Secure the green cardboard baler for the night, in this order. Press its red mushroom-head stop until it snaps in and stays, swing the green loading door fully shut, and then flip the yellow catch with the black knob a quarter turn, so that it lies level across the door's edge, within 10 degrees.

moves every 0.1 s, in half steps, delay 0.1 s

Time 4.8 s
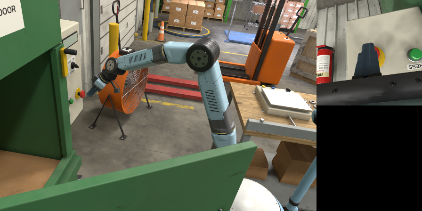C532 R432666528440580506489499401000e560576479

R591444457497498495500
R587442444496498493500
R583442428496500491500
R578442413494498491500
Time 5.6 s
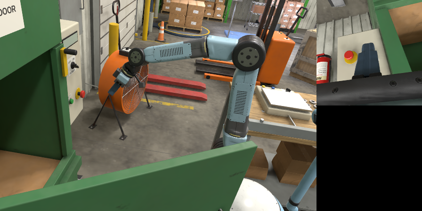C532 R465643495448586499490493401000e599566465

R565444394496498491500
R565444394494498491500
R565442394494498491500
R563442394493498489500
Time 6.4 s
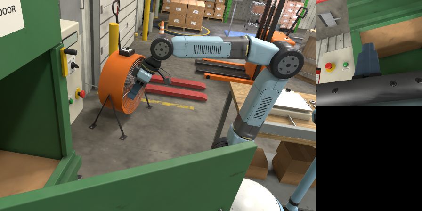C532 R490621453459591492491487401000e624567460

R563444394493498489500
R565442394494498491500
R563444394494498491500
R565442394494498491500
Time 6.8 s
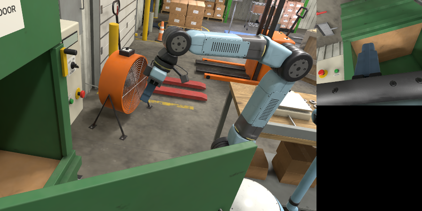C532 R503609430465593487491483402000e632568459

R563444394493498489500
R565444394493498489500
R563446394494498491500
R562448392494498491500
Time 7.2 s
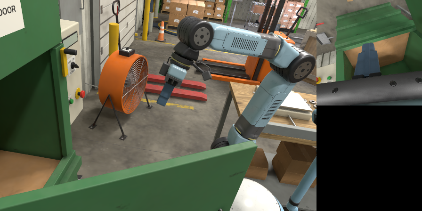C532 R519596405472594483491480402000e633569459

R564450392494498491500
R564452392494498491500
R566454391494498491500
R564456392493498489500
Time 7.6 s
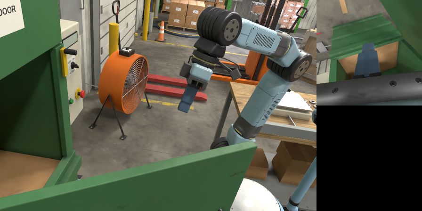C532 R532586382478595479491477403000e628568458

R566460391495498489500
R568468389498498490500
R569478386498498490500
R567488387498498490500
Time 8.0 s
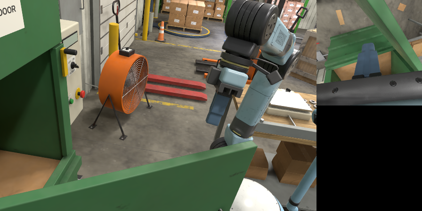C532 R545580361484596477490476404000e619567456

R567506393502498489500
R563524402507498486500
R544552434512500483500
R523574468516500482500
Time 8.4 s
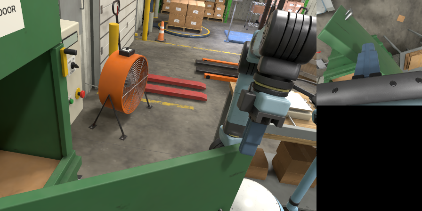C532 R559585339495598482488482402000e592567448

R513572495517498486500
R505556503514498488500
R501528504
R500508502503500497500
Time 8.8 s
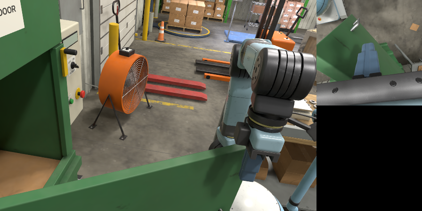C532 R561597338503600491488492401000e587568446

hold
hold
R500498500
hold
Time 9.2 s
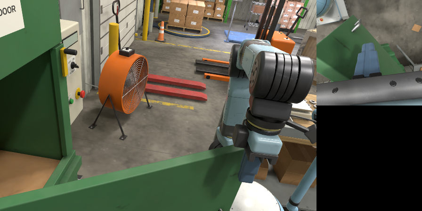C532 R561597338504600492488493401000e587568446

R498498507
R497498521
R495498530
R495496530
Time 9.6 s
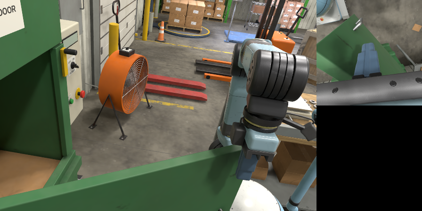C532 R560597341504600492488493401000e589568447

R490496533502500501500
R486498543504500501500
R475498558507500502500
R465498574509500504500
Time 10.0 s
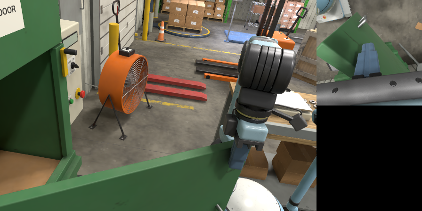C532 R556597351503600495488495401000e599566452

R456498589510500506500
R449496597510500506500
R445496598512500507500
R442498599512500507500
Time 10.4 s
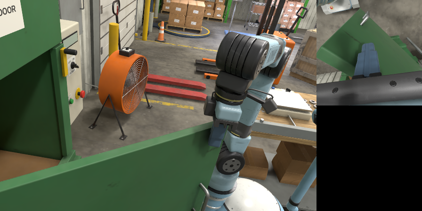C532 R546597371499600502488502401000e612566455

R437498596511500510500
R434498592511500510500
R431498589511500512500
R427498588509500512500
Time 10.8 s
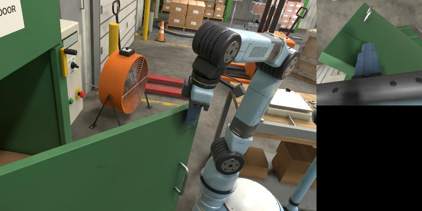C532 R532597391492599510488509401000e618567456

R426496586509500512500
R422498585509500512500
R419498581508500515500
R416498576508498515500
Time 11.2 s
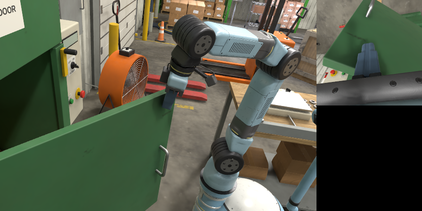C532 R517597407484598515487513402000e618567456

R415496574506498515500
R412496571506500517500
R410496569504500517500
R406498564504498517500
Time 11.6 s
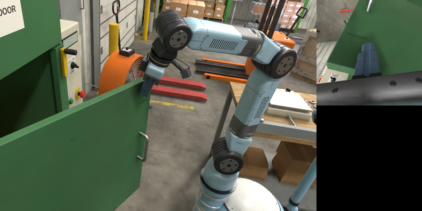C532 R496597425472594519486516402000e612566457

R404498562502498518500
R403498557502498518500
R400498555500500518500
R399498551500498518500
